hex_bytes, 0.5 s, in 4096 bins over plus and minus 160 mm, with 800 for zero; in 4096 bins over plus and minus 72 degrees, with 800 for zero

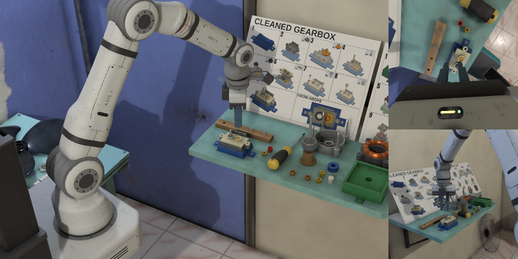R 74 1014 1469, 0 100 0, -7 0 -100, 22. Camera 1108, -3 58 82, 100 5 0

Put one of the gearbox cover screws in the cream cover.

92F688890801800259CD8
